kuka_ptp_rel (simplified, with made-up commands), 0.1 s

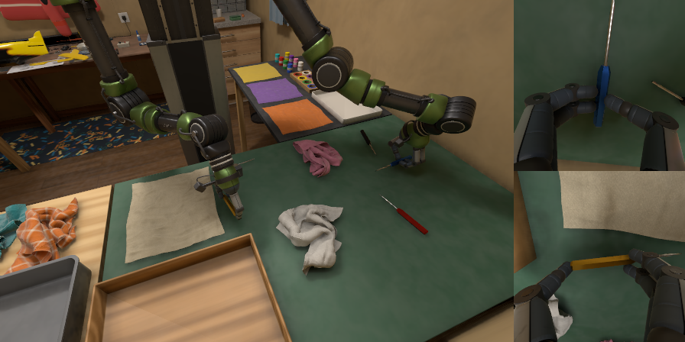R joints -42 -3 104 -18 -65 -152, 420 43 48, 0 0 -100, -96 -28 0, 76, tips 0 -47 145, 12 49 146, -12 43 147. L joints 49 34 50 -27 -114 -44, 391 650 34, 0 0 -100, -99 -17 0, 8, tips 0 15 130, 12 -11 130, -12 -11 130. Torso joints 658. Base. Camera 857 31 600, -70 15 -70, 25 97 -4

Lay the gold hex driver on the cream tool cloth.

R: PTP_REL {A1 -0.04, A2 -1.40, A3 1.40, A4 -2.16, A5 -1.61, A6 3.88}
R: GRIP(61.2)
L: PTP_REL {A1 0.00, A2 0.04, A3 -0.08, A4 0.01, A5 0.03, A6 0.02}
L: GRIP(0.0)
